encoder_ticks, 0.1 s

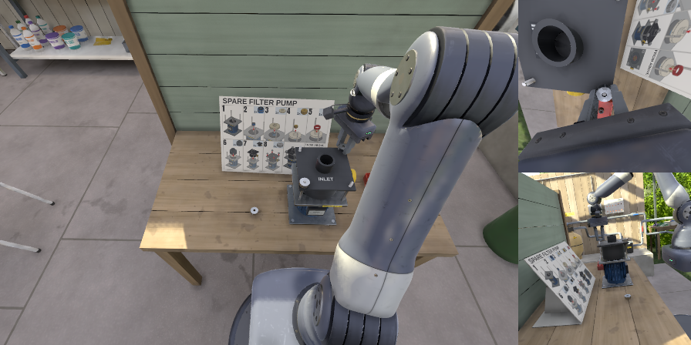R joints 11 35 82 0 65 -127, 518 -87 256, -2 1 -100, 90 43 -1, 25. Torso joints 503. Base. Camera 14 156 799, 59 2 -81, 4 -100 0
2173,2441,2979,2053,2783,605,25,503,0,0,2048

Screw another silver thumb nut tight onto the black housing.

2172,2443,2976,2052,2787,941,0,503,0,0,2048
